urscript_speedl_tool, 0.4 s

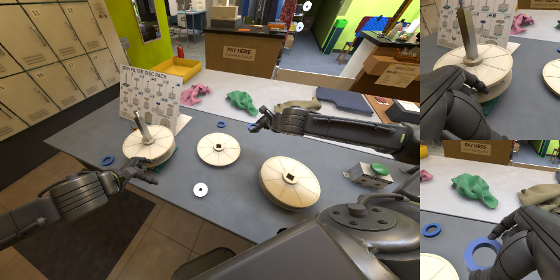R 187 383 444, -48 82 30, 53 0 85, 29, tips 12 10 105, 12 66 105, 5 38 53, -8 35 47, -18 35 43. L -190 404 244, 51 82 25, 44 0 -90, 50, tips 13 3 105, 13 -82 105, 5 -37 62, -8 -34 55, -18 -32 50. Base. Head -21 46. Camera 540, 0 72 69, 100 0 0

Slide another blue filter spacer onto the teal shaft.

speedl(in_tool([0.203, -0.116, 0.048, 0.32, 0.00, -0.48]), a=5) # right
rq_move(210) # right
set_thumb([0.000, 0.000, 0.000]) # right
set_index([0.000, 0.000, 0.000]) # right
set_middle([0.000, 0.000, 0.000]) # right
set_ring([0.000, 0.000, 0.000]) # right
set_little([0.000, 0.000, 0.000]) # right
speedl(in_tool([0.098, -0.035, 0.192, 0.00, 0.00, 0.00]), a=5) # left
rq_move(97) # left
set_thumb([0.000, 0.000, 0.000]) # left
set_index([0.000, 0.000, 0.000]) # left
set_middle([0.000, 0.000, 0.000]) # left
set_ring([0.000, 0.000, 0.000]) # left
set_little([0.000, 0.000, 0.000]) # left
set_base([0.000, 0.000, 0.000])
set_head([0.00, 0.00])
